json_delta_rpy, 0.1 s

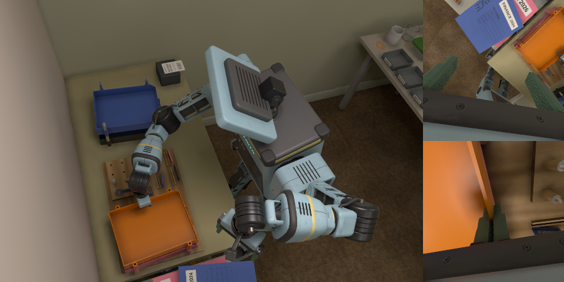R 521 -54 93, 0 -2 -100, -3 -100 2, 4. L 358 371 569, 1 -1 -100, 45 -89 1, 110. Base. Camera 649 627 1611, -29 -47 -83, -91 42 8

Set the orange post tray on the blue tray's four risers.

{"right": {"position": {"x": -2.1, "y": -8.7, "z": 20.6}, "rotation": {"roll": 0.0, "pitch": 0.1, "yaw": -0.4}, "grip": 0.00}}
